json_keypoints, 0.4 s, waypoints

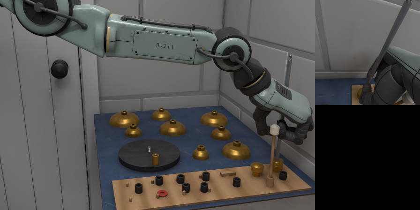R 867 -152 89, 17 29 -94, 86 -50 0, 4, tips 22 39 128, 24 73 131, 8 52 90, -13 49 80. Base. Camera 410 -749 400, 26 91 -32, 96 -27 0
{"arm": {"points": [846.6, -186.8, 201.5, 856.5, -145.5, 88.6, 877.3, -157.6, 88.6], "thumb": [22.3, 39.5, 128.4], "index": [23.9, 72.9, 130.5], "middle": [7.9, 52.4, 90.0], "ring": [-13.2, 48.7, 80.0]}, "base": [0.0, 0.0, 0.000]}

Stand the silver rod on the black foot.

{"arm": {"points": [846.6, -186.2, 202.3, 858.0, -146.2, 89.3, 875.4, -156.1, 89.3], "thumb": [22.4, 42.6, 128.5], "index": [24.6, 65.0, 130.6], "middle": [7.8, 52.4, 90.3], "ring": [-13.2, 48.4, 79.1]}}
